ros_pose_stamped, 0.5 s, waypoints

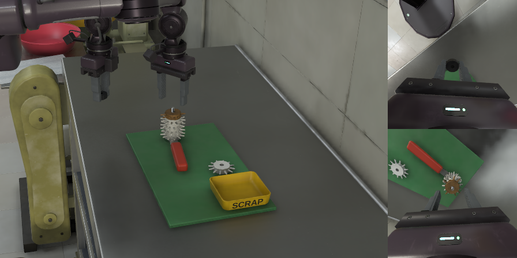R 514 -3 137, 1 1 -100, -65 76 0, 59. L 332 55 136, 0 0 -100, 64 77 0, 30. Base. Camera 154 -1512 872, 24 85 -47, 97 -25 3
right_pose: {position: {x: 0.5144, y: -0.0026, z: 0.1373}, orientation: {x: -0.349, y: 0.937, z: 0.001, w: 0.006}}
right_gripper: {position: 0.0585}
left_pose: {position: {x: 0.3322, y: 0.0552, z: 0.1357}, orientation: {x: -0.341, y: -0.940, z: -0.001, w: 0.001}}
left_gripper: {position: 0.0299}
base: {forward: 0.0000, left: 0.0000, turn_left: 0.000}

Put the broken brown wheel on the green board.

right_pose: {position: {x: 0.5149, y: -0.0005, z: 0.1373}, orientation: {x: -0.344, y: 0.939, z: 0.001, w: 0.002}}
left_pose: {position: {x: 0.3323, y: 0.0551, z: 0.1354}, orientation: {x: -0.341, y: -0.940, z: -0.001, w: 0.002}}
left_gripper: {position: 0.0004}
base: {forward: 0.0000, left: -0.0001, turn_left: 0.000}
